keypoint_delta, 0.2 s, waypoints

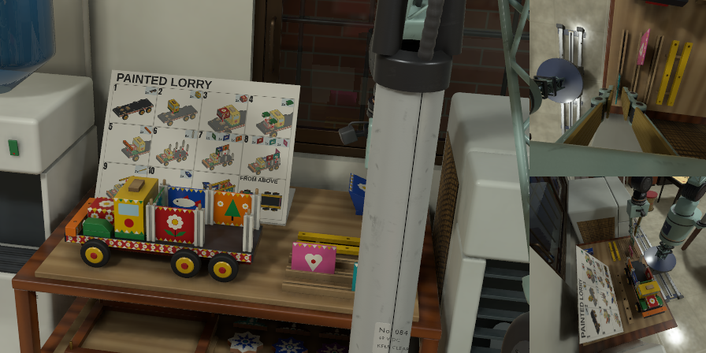R 226 635 1185, 0 100 0, 15 0 99, 20. Camera 756, 2 40 92, 100 -4 0

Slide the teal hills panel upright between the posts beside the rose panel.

R500507500500501500500501500
